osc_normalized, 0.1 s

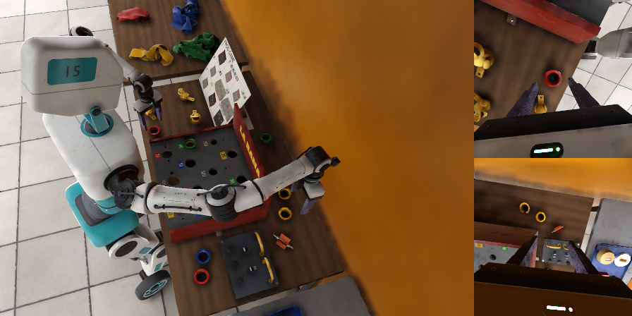R 519 -534 322, 0 0 -100, -35 -94 0, 80. L 346 256 80, 0 -1 -100, -99 -17 0, 80. Base. Camera -45 -801 1400, 38 41 -83, 79 -61 6

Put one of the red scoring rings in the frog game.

[0.000, 0.000, 0.000, 0.000, 0.000, 0.000, -0.25, 0.001, 0.005, -0.051, 0.000, 0.000, 0.000, -0.25, 0.000, 0.000, 0.000]
